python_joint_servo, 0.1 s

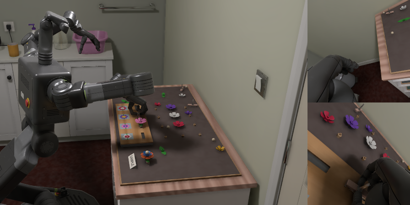R joints 111 32 -112 123 -121 94 -66, 453 -149 31, -4 -13 -99, 92 -40 2, 3, tips 17 34 106, 18 57 108, 6 45 63, -10 43 56, -22 42 51. L joints 118 79 -70 122 -91 95 -137, 401 339 264, 0 0 -100, -100 0 0, 96, tips 15 12 123, 21 -106 124, 4 -106 125, -13 -107 122, -28 -104 102. Torso joints 202. Base. Camera -379 -1551 893, 50 75 -43, 84 -54 2
right.servo_j([1.933, 0.566, -1.962, 2.151, -2.114, 1.633, -1.149])
right.gripper.move(0.003)
right.move_thumb(0.017, 0.034, 0.106)
right.move_index(0.018, 0.057, 0.108)
right.move_middle(0.006, 0.045, 0.063)
right.move_ring(-0.010, 0.043, 0.056)
right.move_little(-0.022, 0.042, 0.051)
left.servo_j([2.059, 1.383, -1.224, 2.138, -1.588, 1.650, -2.398])
left.gripper.move(0.096)
left.move_thumb(0.015, 0.012, 0.123)
left.move_index(0.021, -0.106, 0.124)
left.move_middle(0.004, -0.106, 0.125)
left.move_ring(-0.013, -0.107, 0.122)
left.move_little(-0.028, -0.104, 0.102)
torso.move(0.202)
base.move(0.000, 0.000, 0.000)

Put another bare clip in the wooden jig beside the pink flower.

right.servo_j([1.913, 0.630, -1.959, 2.200, -2.188, 1.575, -1.101])
right.gripper.move(0.000)
right.move_thumb(0.018, 0.038, 0.104)
right.move_index(0.020, 0.051, 0.105)
right.move_middle(0.006, 0.045, 0.062)
right.move_ring(-0.010, 0.044, 0.055)
left.servo_j([2.059, 1.383, -1.224, 2.137, -1.588, 1.650, -2.398])
